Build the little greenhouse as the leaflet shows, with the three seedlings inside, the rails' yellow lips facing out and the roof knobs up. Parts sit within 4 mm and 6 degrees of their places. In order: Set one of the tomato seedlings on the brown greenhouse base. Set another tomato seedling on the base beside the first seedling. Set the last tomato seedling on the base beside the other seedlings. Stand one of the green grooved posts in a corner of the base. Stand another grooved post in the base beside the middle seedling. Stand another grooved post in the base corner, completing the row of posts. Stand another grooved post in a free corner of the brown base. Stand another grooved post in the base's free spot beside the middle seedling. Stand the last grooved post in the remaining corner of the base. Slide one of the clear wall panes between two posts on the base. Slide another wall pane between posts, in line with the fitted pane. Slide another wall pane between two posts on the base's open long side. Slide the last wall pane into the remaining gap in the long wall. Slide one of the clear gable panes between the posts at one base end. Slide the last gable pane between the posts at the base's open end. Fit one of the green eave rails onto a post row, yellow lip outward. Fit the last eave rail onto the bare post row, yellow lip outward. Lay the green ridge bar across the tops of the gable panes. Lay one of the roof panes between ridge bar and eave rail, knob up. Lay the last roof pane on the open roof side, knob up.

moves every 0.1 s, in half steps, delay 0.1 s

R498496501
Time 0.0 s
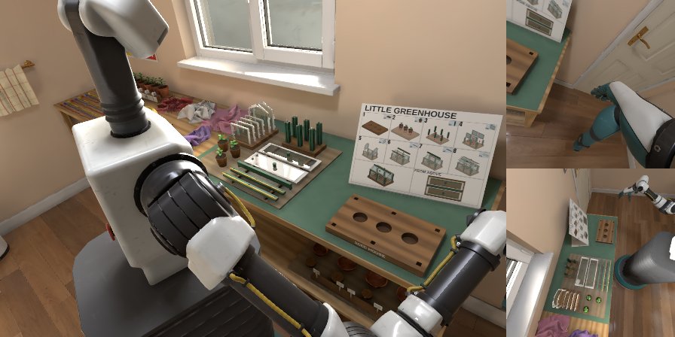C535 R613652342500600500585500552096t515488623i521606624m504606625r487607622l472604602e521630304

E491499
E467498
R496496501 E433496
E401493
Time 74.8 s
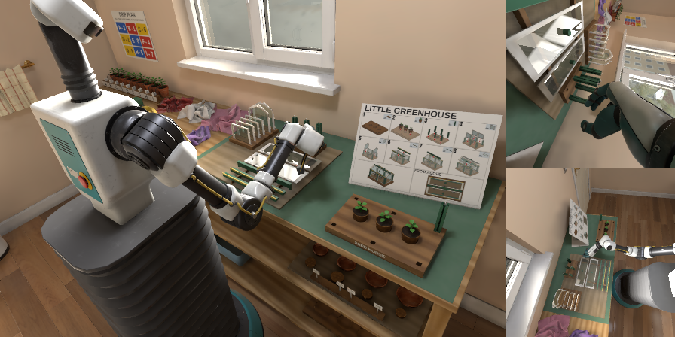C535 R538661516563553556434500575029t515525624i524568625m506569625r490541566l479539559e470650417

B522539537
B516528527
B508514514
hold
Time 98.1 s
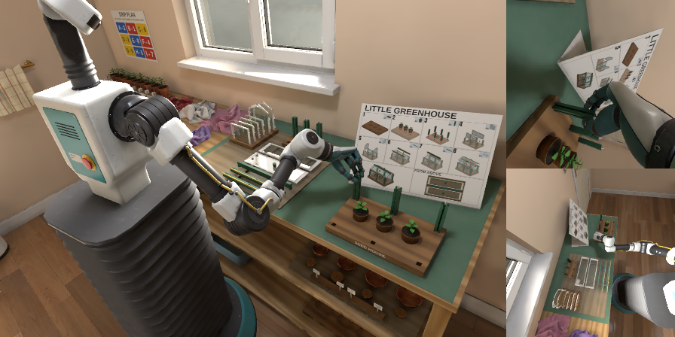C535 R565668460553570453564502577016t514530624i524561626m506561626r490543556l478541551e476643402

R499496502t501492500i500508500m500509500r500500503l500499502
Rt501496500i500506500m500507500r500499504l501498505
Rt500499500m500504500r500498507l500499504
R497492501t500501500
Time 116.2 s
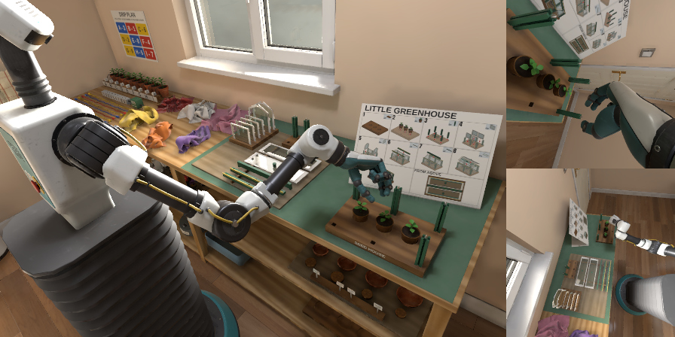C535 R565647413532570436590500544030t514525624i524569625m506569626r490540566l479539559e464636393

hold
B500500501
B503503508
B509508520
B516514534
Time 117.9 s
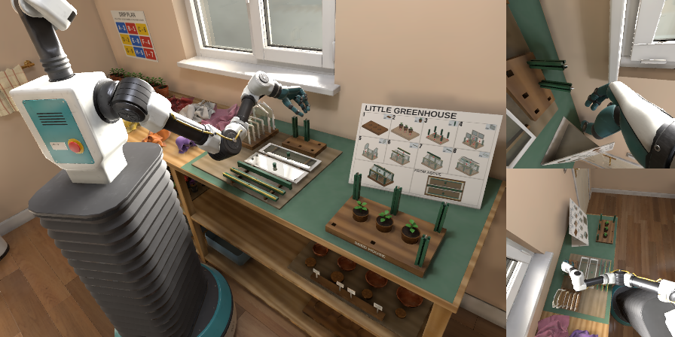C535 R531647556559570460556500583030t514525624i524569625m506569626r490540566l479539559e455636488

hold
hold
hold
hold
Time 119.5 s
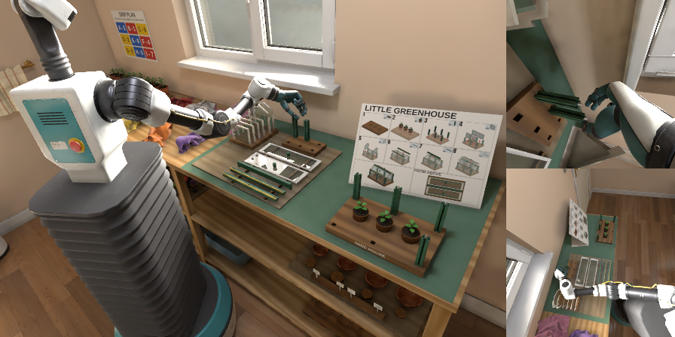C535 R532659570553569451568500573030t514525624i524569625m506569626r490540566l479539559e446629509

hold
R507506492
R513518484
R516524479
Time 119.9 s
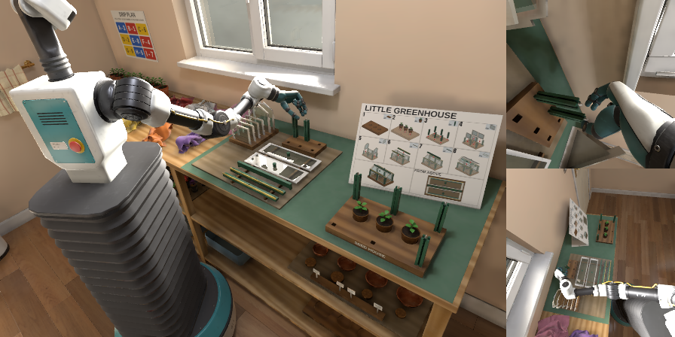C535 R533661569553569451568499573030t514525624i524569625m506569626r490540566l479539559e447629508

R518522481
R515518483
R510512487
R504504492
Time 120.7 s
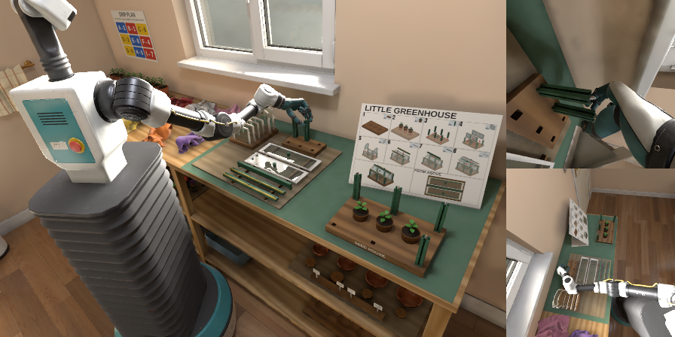C535 R537667565553569451568499573027t515526624i524568626m506568626r490540566l479539559e448629506

Rt500505500i500494500m500494500
Rt500504500i500494500m500494500
Rt500504500i500494500m500494500
Rt500501500i500494500m500496499
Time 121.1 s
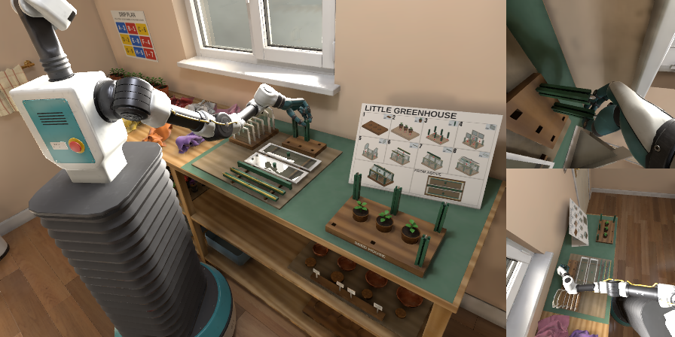C535 R537667565553569451568499573016t515530625i524561626m506561626r490540566l479539559e448629506

Rt500503499i499498499
Rt501508498i499498499m500497498r500500499l500500499
Rt501514496i499497498m500496498r500500497l500500497
Ri499495498m500495497l501500497
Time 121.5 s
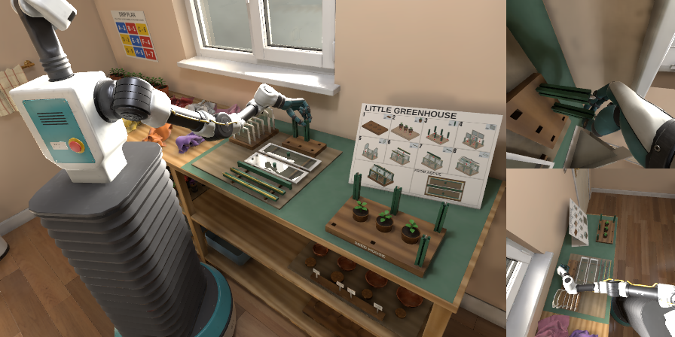C535 R537667565553569451568499573015t515530624i524560626m506560626r490540565l479539559e448629506

Ri499494498m500494498r500500497
Ri499493498m500493497r500500497l501501498
Rl500500498
Rr500500497l500500498
Ri499494498l500500498
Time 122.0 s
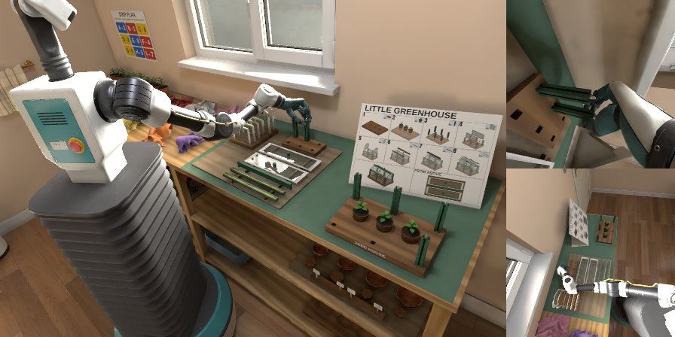C535 R537667565553569451568499573014t515531624i524560625m507560625r490540561l479540555e448629506

R496492498r500501497l500501498
R496478498
R496458495
R489436486499498498500m499494498r499501498l500501499
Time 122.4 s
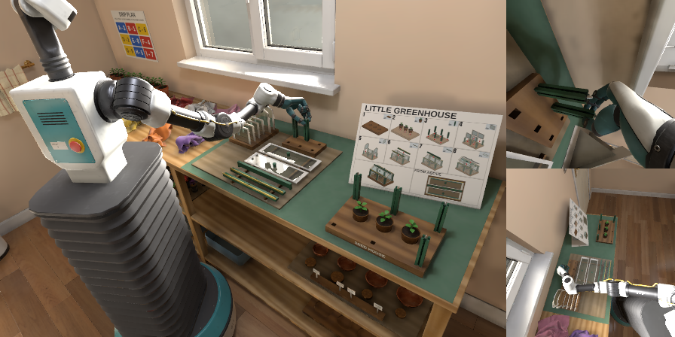C535 R537663565553569451568499573014t515531624i524560625m507559625r490541558l479541552e449630505

R477422472497494500500
R468422457498492501500
R462426446500490500500r500502499l500500499
R461436449500490500500
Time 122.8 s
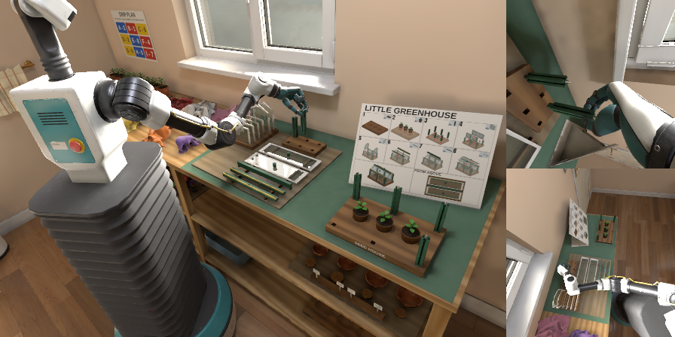C535 R533650558555569454565500576014t515531624i524560625m506559626r490542556l478542551e451634498

R466446458498490501500
R478466476
R490486490
hold
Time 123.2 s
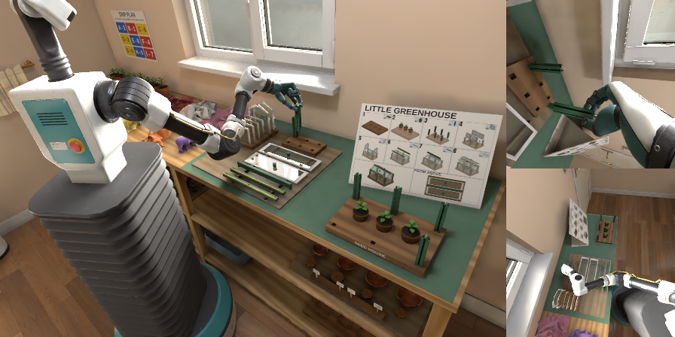C535 R527641551558569457560500580014t515531624i524560625m506560626r490543556l478541551e455637487

R499496498
hold
hold
B499499499
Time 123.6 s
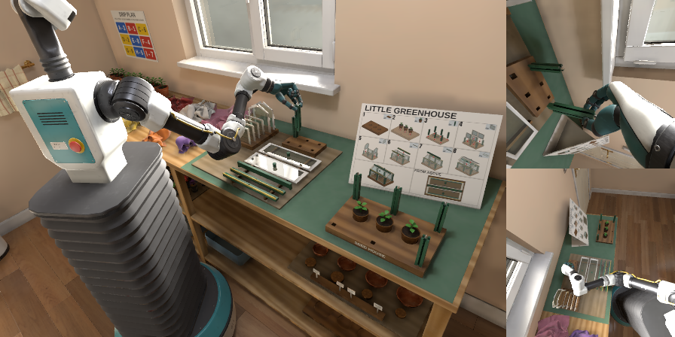C535 R527641551558569456560500580014t515531624i524560625m506560626r490543556l478541551e455637487

B495497496
B488494490
B480490484
B474486479
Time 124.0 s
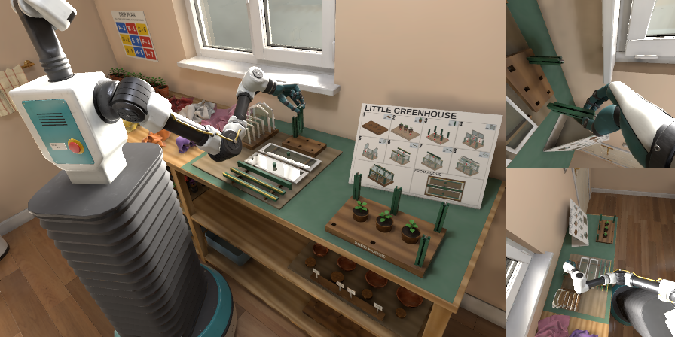C535 R530641545557569455562501579014t515531624i524560625m506560626r490543556l478541551e456637482

B468483474
B463481470
B459480467
B456478464
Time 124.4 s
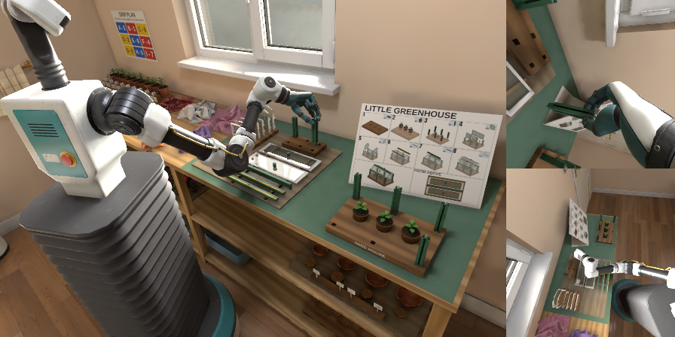C535 R541641513553569450568500573014t515531624i524560625m506560626r490543556l478541551e462637460

B456477463
B455477463
B455478464
B459479466
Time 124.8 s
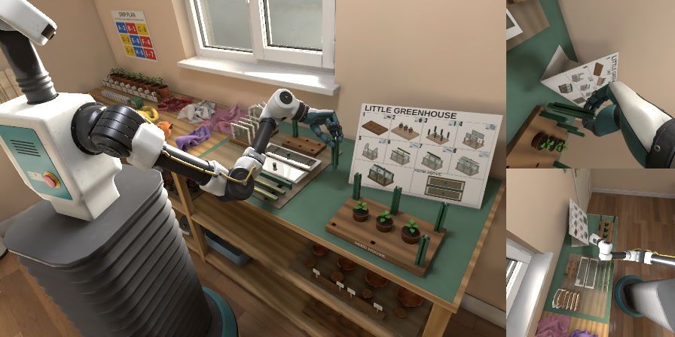C535 R552641466546569444577500564014t515531624i524560625m506560626r490543556l478541551e466637420

B462480468
B466482472
B471485477
B478489482
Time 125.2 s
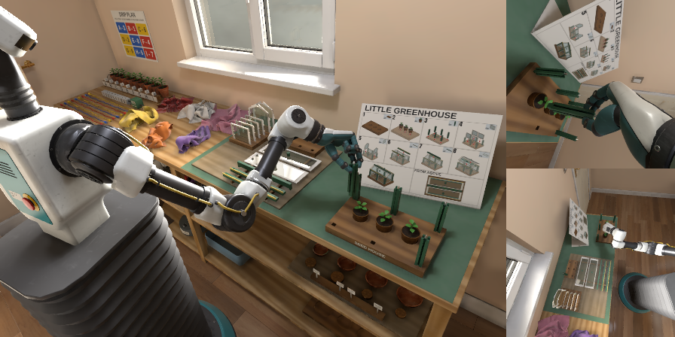C535 R555641433541569441582500557014t515531624i524560625m506560626r490543556l478541551e467637395

B485492487
B492496493
hold
hold
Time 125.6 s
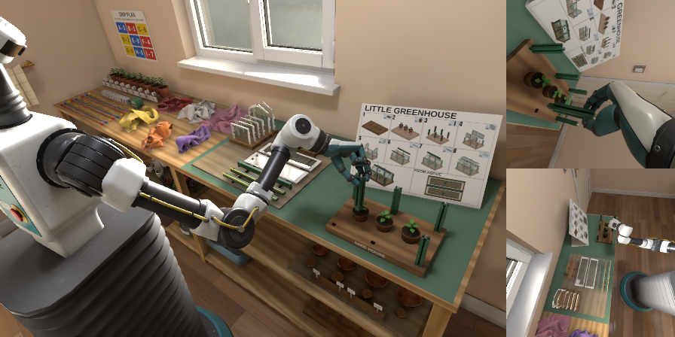C535 R556641423540569440583500555014t515531624i524560625m506560626r490543556l478541551e466637388

hold
hold
hold
hold
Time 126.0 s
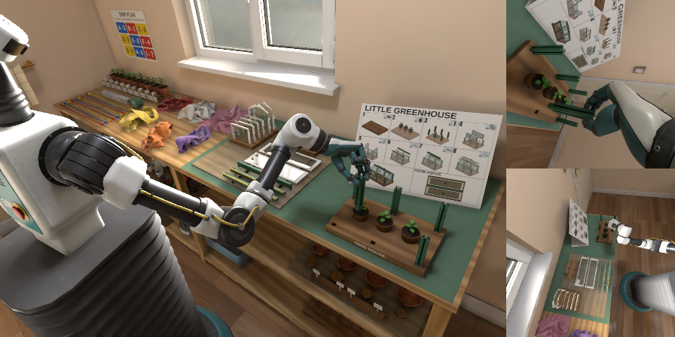C535 R556641425540569439583500555014t515531624i524560625m506560626r490543556l478541551e466637388

hold
hold
R502512489500494500500
R510530476500486500500
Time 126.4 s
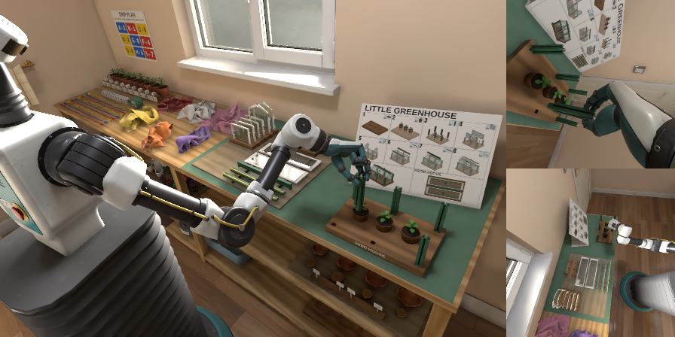C535 R556642424541569440583500556014t515531624i524560625m506560626r490543556l478541551e466637386

R517544461500480500500
R519550458503476499500
R517554457503474499500
R515550460501476498500
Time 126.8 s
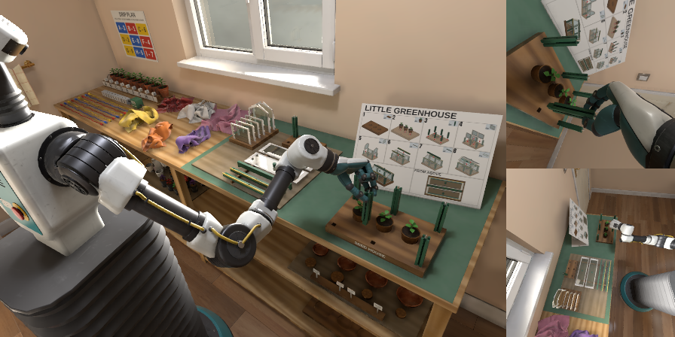C535 R561652417549569447574500567014t515531624i524560625m506559626r490543556l478541551e467636372

R513540468500480500500
R510530476502486501500
R506516487502492501500
hold
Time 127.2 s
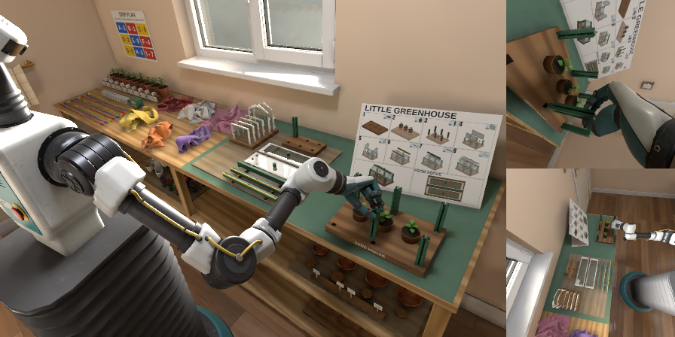C535 R564661410555570454564500577014t515531624i524560625m506559626r490543556l478541551e468632356

hold
hold
R498498499
R500500500499500497500
R500500500
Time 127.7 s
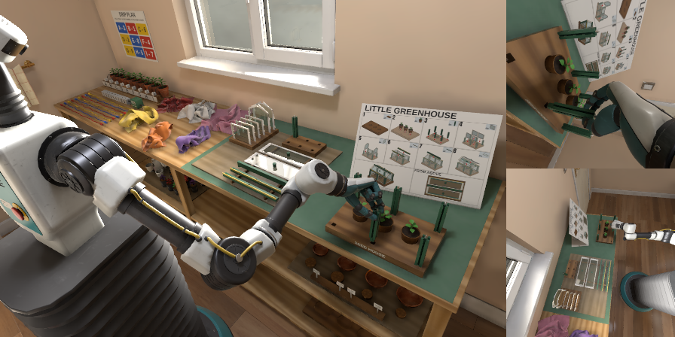C535 R564661411555570454564500577014t515531624i524560625m506559626r490543556l478541551e468632356

R497500501
R497500501
R497504501
R497506501
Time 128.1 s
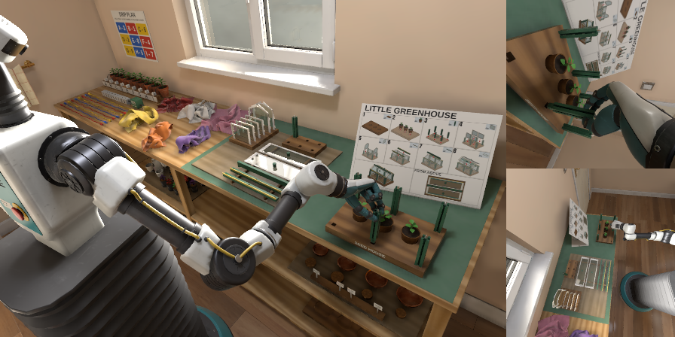C535 R564662410556569454564499577014t515531624i524560625m506559626r490543556l478541551e467633357

R497508501
R497508501
R497508501
R498506499
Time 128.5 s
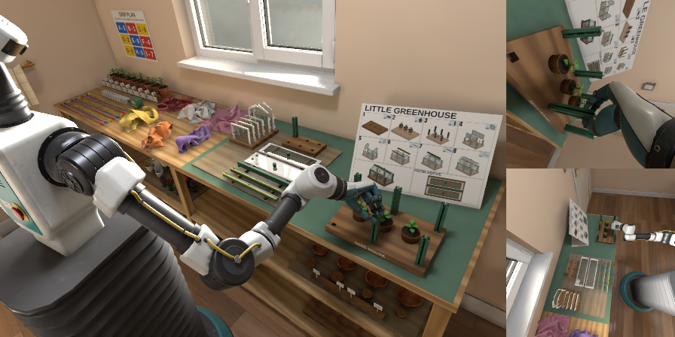C535 R564665411556569454564499577014t515531624i524560625m506560626r490543556l478541551e466634357

R498506499
R497506501
R497508501
R497504501
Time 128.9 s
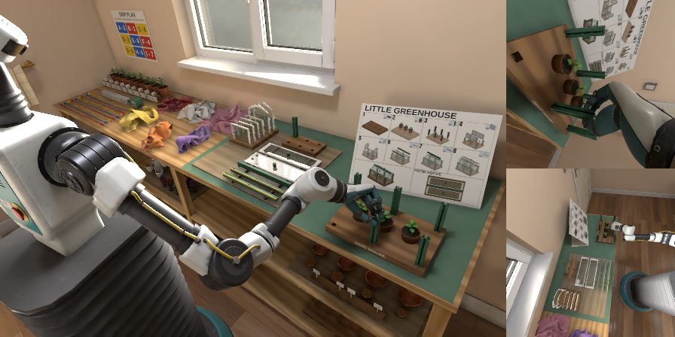C535 R564667410556569454564499577014t515531624i524560625m506560626r490543556l478541551e465635358

R497500501
hold
hold
Rt501506499i500497500m500497499
Rt501500500i500500501m500499500
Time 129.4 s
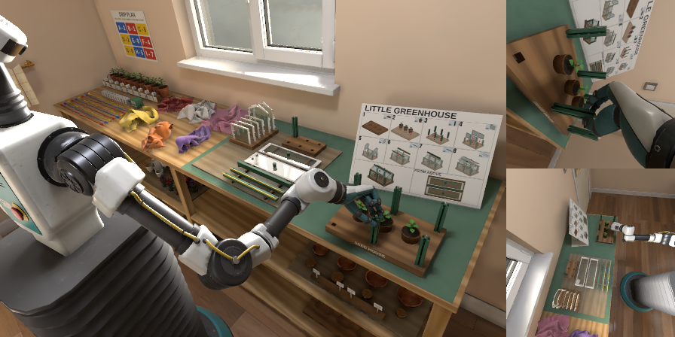C535 R564667411556569454564499577015t515530624i524560626m506560626r490543556l478541551e465635358

Rt500498500i500502500m500502500
Rt500496500i500504499m500504500
Rt500493499i500510499m500510499r500499502l500499501
Rt500494500i500508500r500496504l501498505
Rt500498500m500505500r500499505l501498505
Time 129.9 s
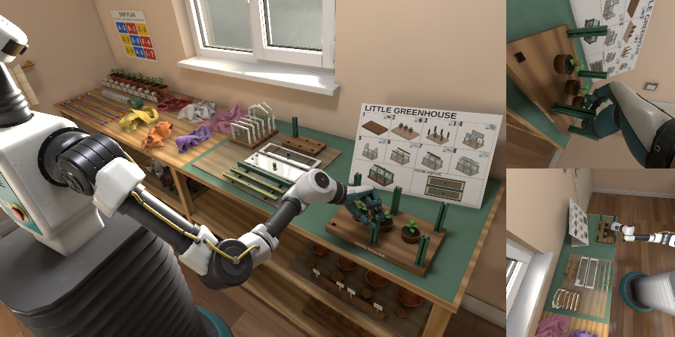C535 R564668411556569454564499577030t514524624i524568625m506568625r490541558l478540552e465635358

Ri500501500r500499503l501498504
R498482499r500501504l500500504
R498458499m500499500
R498440511500504500500r500501503l500501503
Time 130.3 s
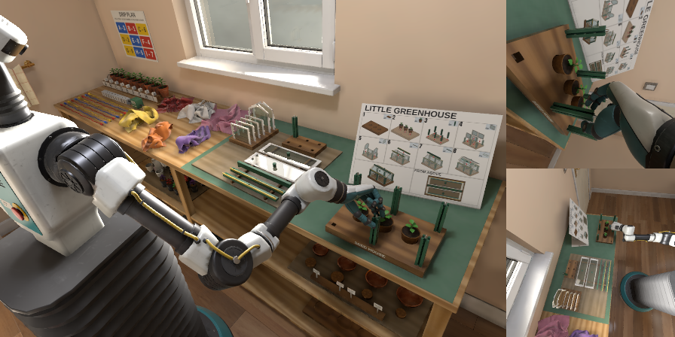C535 R564666410556569454564499577030t515524624i524569625m506569626r490541562l478539557e465635358

R499436528500510500500r500500502
R500446542500514500500l501500501
R500464549500516500500r500499501
R501480540500512500500r500499501
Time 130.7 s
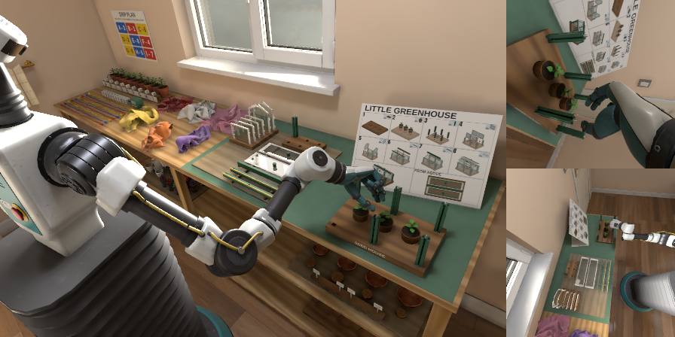C535 R564654418551569450571499571030t515524624i524569625m506569626r490541565l479539560e468635370

R499490521500506500500
hold
hold
hold
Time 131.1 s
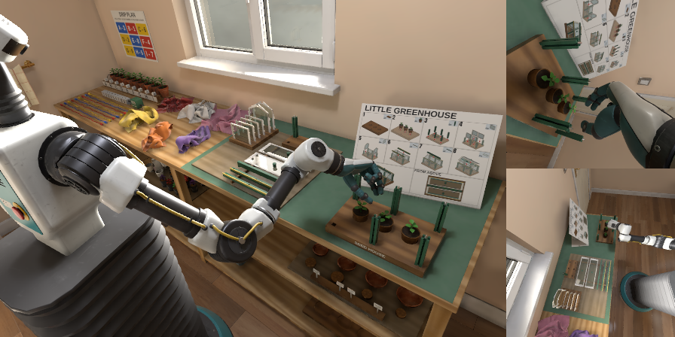C535 R565653420550570448573499569030t515524624i524569625m506569626r490540566l479539560e468636375

hold
hold
B504503503
R497496501 B511508509
B519514515
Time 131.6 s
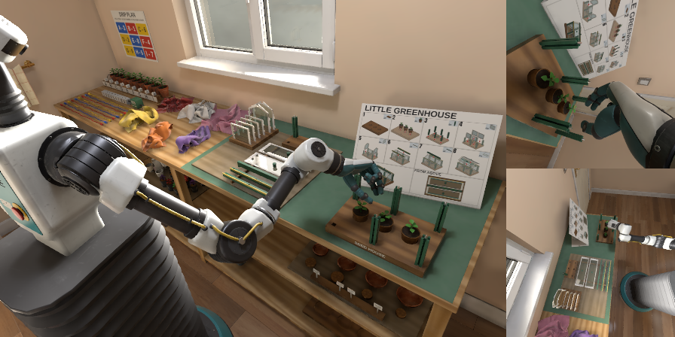C535 R565653421550570449572499569030t515524624i524569625m506569626r490540566l479539560e468636376

B526519520
B533525526
B537529530
B542533533
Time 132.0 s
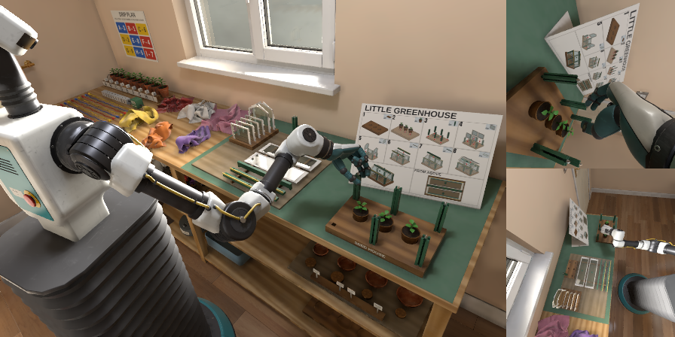C535 R560653451554570452567499574030t515524624i524569625m506569626r490540566l479539560e466636403

B545535536
B546536537
B547537538
B546536538
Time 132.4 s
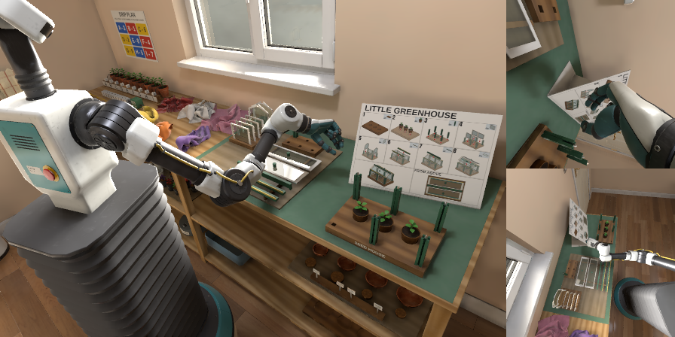C535 R551653491558569457560499580030t515524624i524569625m506569626r490540566l479539560e463636430

B543534536
B539531532
R499494493500500500500 B536528529
B531523525
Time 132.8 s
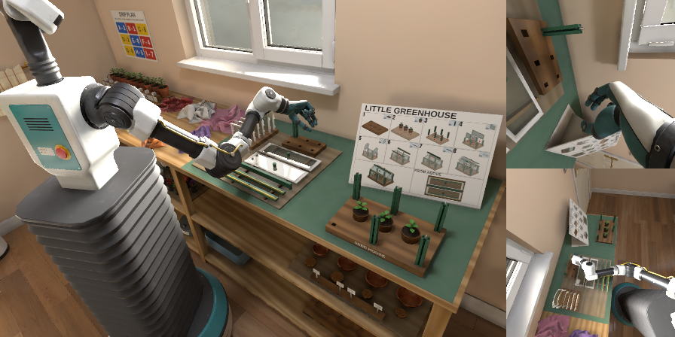C535 R534653538563569464550499587030t515524624i524569625m506569626r490540566l479539560e454636470

B524517519
B517512513
B509507507
hold
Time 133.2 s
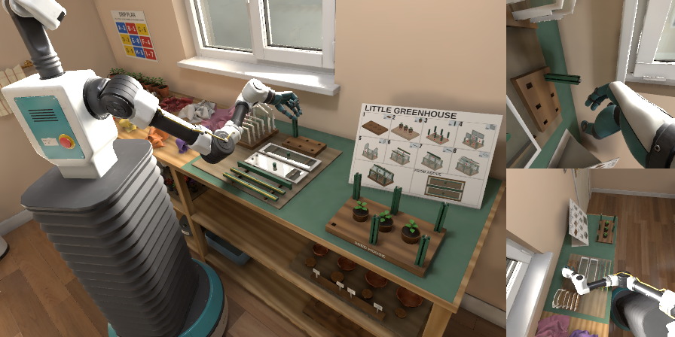C535 R526653559564569467545500589030t515524624i524569625m506569626r490540566l479539560e449636483

hold
hold
hold
hold
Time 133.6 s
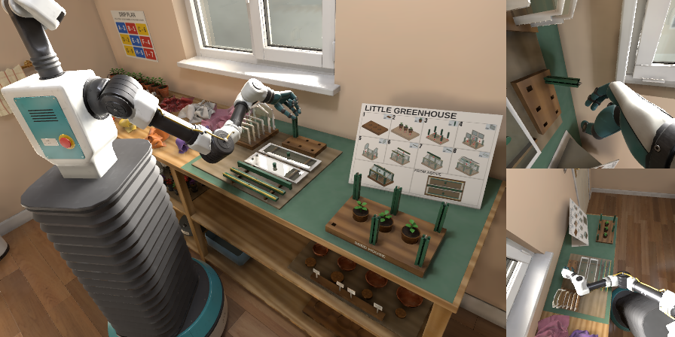C535 R526653558564569468545500589030t515524624i524569625m506569626r490540566l479539560e449636483

R496496501
hold
hold
hold
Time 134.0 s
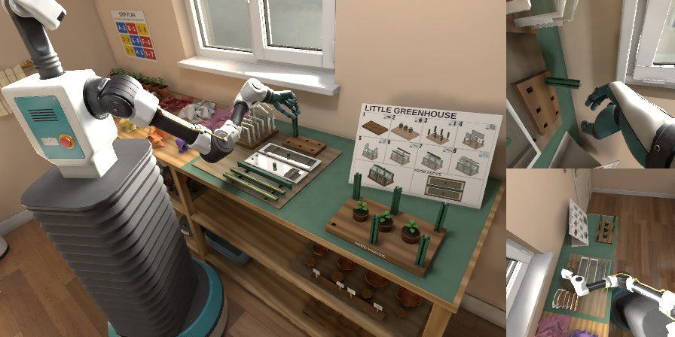C535 R525653559564569468545500589030t515524624i524569625m506569626r490540566l479539560e449636484

hold
R494496518500508500500
R490496542500516500500
R483496562500520500500
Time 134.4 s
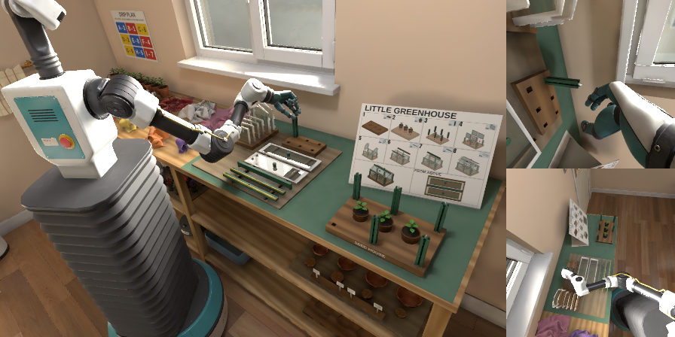C535 R525653561563570465549500587030t515524624i524569625m506569626r490540566l479539560e446637492

R481498572500524500500
R479502576500526500500
R481508569500524500500
R486522547502516499500
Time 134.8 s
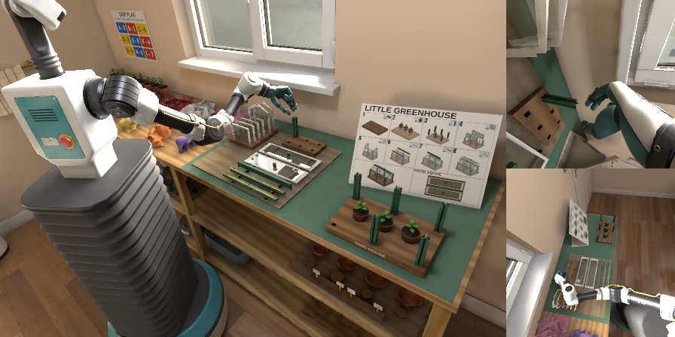C535 R521654576555570454563500577030t515524624i524569625m506569626r490540566l479539560e436629516

R490530523502508499500
R495522504
hold
hold
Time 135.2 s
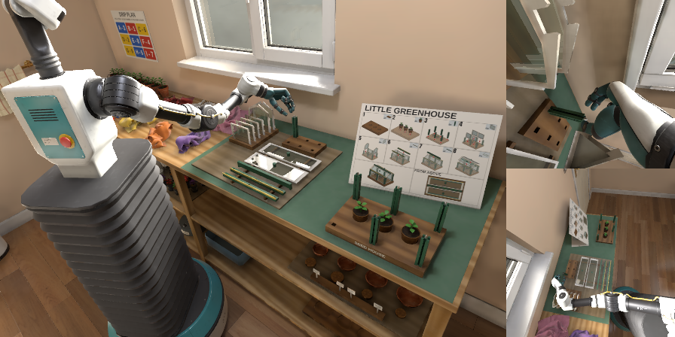C535 R520659581552570451568500573030t515524624i524569625m506569626r490540566l479539560e434626520

hold
R505506493499500498500
R513518484
R518522481499500498500
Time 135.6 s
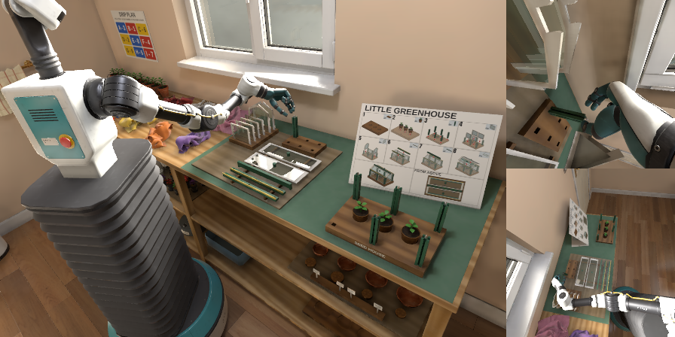C535 R521660581553570451568500574030t515524624i524569625m506569626r490540566l479539560e434626520

R518520481
R513516482
R509512485
R505506491
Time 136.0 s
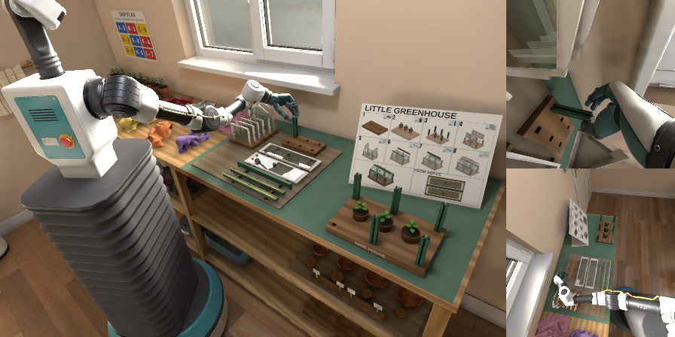C535 R525666577553569451568500574030t515524624i524569625m506569626r490540566l479539560e436627518

hold
hold
hold
Rt500505500i500495500m500494500
hold
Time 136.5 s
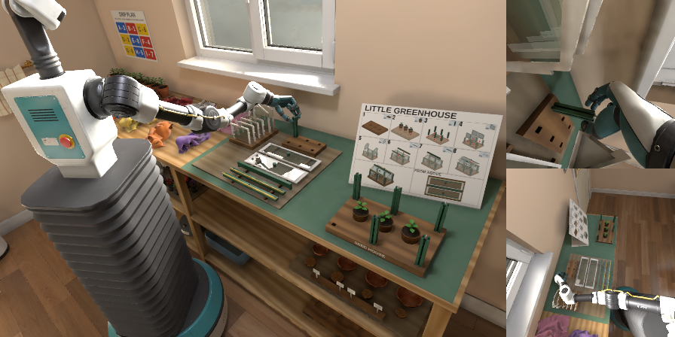C535 R526667576553569451568500574028t515525624i524568625m506567626r490540566l479539560e436627518

Ri500495500m500494500
Rt500504500i499495500m500494500
Rt500504500i500495500m500494500
Rt500504500i500495500m500494499
